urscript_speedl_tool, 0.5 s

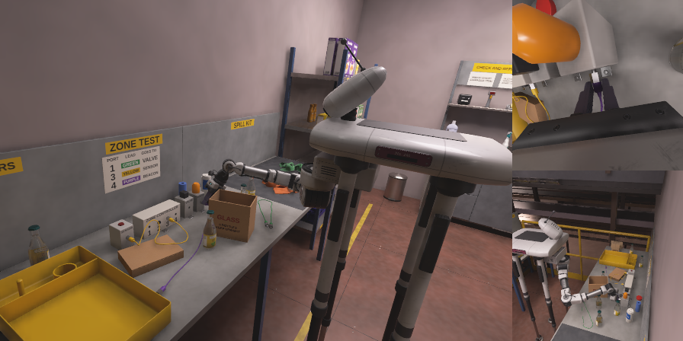R -202 646 1332, -46 87 -19, 47 42 78, 18. Base. Camera 1562, 3 32 95, 100 -9 0

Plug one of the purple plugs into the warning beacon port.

speedl(in_tool([0.023, 0.000, 0.009, 0.00, 0.00, 0.00]), a=5)
rq_move(255)
set_base([-0.001, 0.000, 0.000])
